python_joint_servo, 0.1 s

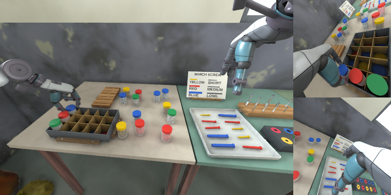R joints 138 47 -73 121 75 -97 70, 670 -116 306, 0 0 -100, 100 0 0, 119, tips 21 -14 152, 30 130 154, 6 130 155. L joints -34 82 72 107 103 -59 -25, 596 574 73, -1 0 -100, -86 52 1, 27, tips 22 -25 153, 23 -88 155, 9 -56 79. Torso joints 289. Camera 259 29 458, 79 27 -55, 32 -95 0
right.servo_j([2.409, 0.822, -1.269, 2.109, 1.311, -1.698, 1.226])
right.gripper.move(0.119)
right.move_thumb(0.021, -0.014, 0.152)
right.move_index(0.030, 0.130, 0.154)
right.move_middle(0.006, 0.130, 0.155)
left.servo_j([-0.589, 1.429, 1.257, 1.874, 1.793, -1.037, -0.441])
left.gripper.move(0.027)
left.move_thumb(0.022, -0.025, 0.153)
left.move_index(0.023, -0.088, 0.155)
left.move_middle(0.009, -0.056, 0.079)
torso.move(0.289)

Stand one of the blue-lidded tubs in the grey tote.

left.servo_j([-0.586, 1.429, 1.259, 1.874, 1.793, -1.042, -0.439])
left.gripper.move(0.037)
left.move_thumb(0.022, -0.017, 0.153)
left.move_index(0.022, -0.098, 0.155)
left.move_middle(0.009, -0.055, 0.085)
